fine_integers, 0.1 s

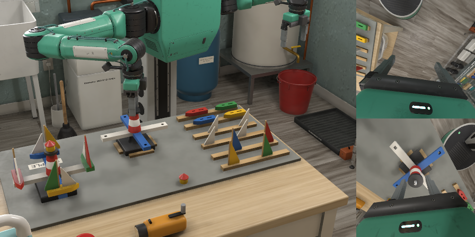R 418 -481 1002, -1 0 -100, -73 68 1, 54. L 470 261 1095, 0 1 -100, 0 100 1, 110. Base. Camera 1748 -1349 1833, -68 55 -48, 62 78 1
41837,-48148,100189,12471,-28742,-48,5358,47049,26088,109459,2,-31386,-105,11000,0,0,0

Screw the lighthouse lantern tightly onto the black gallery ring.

41813,-48160,101180,12474,-28751,-38,5358,47061,26094,109452,2,-31389,-107,11000,-2,-1,2
